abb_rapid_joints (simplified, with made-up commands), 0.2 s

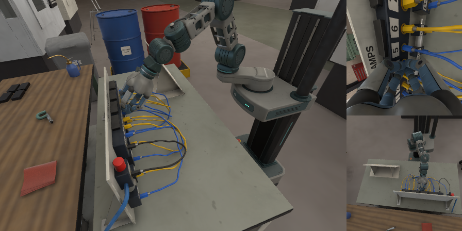R joints 31 -55 24 95 15 22 -124, 747 70 223, 65 3 -76, -57 68 -46, 1, tips 0 -7 157, 14 0 160, 0 13 160, -9 0 158. Torso joints 588. Base. Camera 693 653 632, -18 -74 -65, -96 28 -6
MoveAbsJ [31.2,-55.3,23.8,94.7,14.8,22.4,-124.3], v10, fine, tool0;
g_MoveTo 1.5;
Set_thumb [0.0,-7.0,156.7];
Set_index [14.5,0.0,160.3];
Set_middle [0.0,13.5,160.5];
Set_ring [-9.0,0.0,158.1];
Set_torso [587.7];
Set_base [0.0,0.0,0.0];

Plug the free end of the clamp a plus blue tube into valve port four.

MoveAbsJ [34.8,-60.7,24.1,98.3,16.9,12.9,-122.5], v150, fine, tool0;
g_MoveTo 0.0;
Set_thumb [0.0,17.6,138.7];
Set_index [-30.1,0.0,125.5];
Set_middle [0.0,-31.2,124.7];
Set_ring [29.3,0.0,126.4];
Set_base [0.1,0.0,0.0];
